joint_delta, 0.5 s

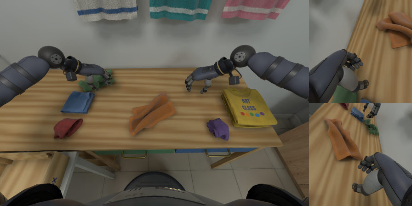R joints 76 57 -82 98 104 -56 -39, 525 -197 901, 1 0 -100, 29 96 1, 44, tips 15 18 125, 21 76 125, 4 77 125, -12 76 122, -28 78 109. L joints 62 61 -64 98 90 -59 -21, 552 259 901, -1 0 -100, -63 78 0, 42, tips 15 -18 125, 21 -76 125, 4 -75 125, -13 -77 122, -28 -78 109. Torso joints 655. Base. Head 0 54. Camera 122 0 1356, 58 0 -81, 0 -100 0

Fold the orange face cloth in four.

R497369496375559443346496t500502500i500498500m500499500r500499500l500499500 L481450493527533487399499t500500500i500501500m500501500r500500500 B500500500
